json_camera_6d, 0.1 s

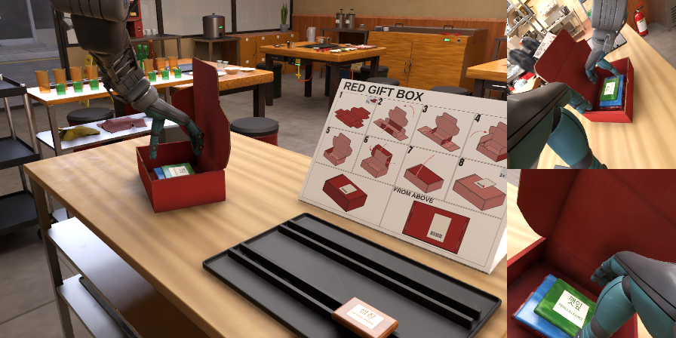R -191 -43 1045, 1 93 36, 93 -14 34, 90, tips 15 -6 124, 21 99 125, 4 99 125, -12 99 122. L -361 -230 1176, 1 92 39, -84 -20 50, 96, tips 15 13 123, 24 -104 125, 6 -107 125, -10 -40 66. Base. Camera 1262, -1 -93 -37
{"right": {"position": [-0.191, -0.043, 1.045], "rotation": [-0.370, -0.335, 0.867, 0.929, -0.140, 0.343], "gripper": 0.090, "thumb": [0.015, -0.006, 0.124], "index": [0.021, 0.099, 0.125], "middle": [0.004, 0.099, 0.125], "ring": [-0.012, 0.099, 0.122]}, "left": {"position": [-0.361, -0.230, 1.176], "rotation": [-0.544, 0.332, -0.771, -0.839, -0.204, 0.504], "gripper": 0.096, "thumb": [0.015, 0.013, 0.123], "index": [0.024, -0.104, 0.125], "middle": [0.006, -0.107, 0.125], "ring": [-0.010, -0.040, 0.066]}, "base": [0.000, 0.000, 0.000]}

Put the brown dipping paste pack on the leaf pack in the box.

{"right": {"position": [-0.181, -0.049, 0.995], "rotation": [-0.370, -0.333, 0.868, 0.929, -0.141, 0.342], "gripper": 0.089, "thumb": [0.015, -0.006, 0.125], "index": [0.021, 0.099, 0.125], "middle": [0.004, 0.099, 0.125], "ring": [-0.012, 0.099, 0.122]}, "left": {"position": [-0.361, -0.229, 1.175], "rotation": [-0.543, 0.332, -0.771, -0.839, -0.204, 0.504], "gripper": 0.096, "thumb": [0.015, 0.013, 0.123], "index": [0.024, -0.106, 0.124], "middle": [0.007, -0.107, 0.125], "ring": [-0.010, -0.040, 0.065]}, "base": [0.000, 0.000, 0.000]}
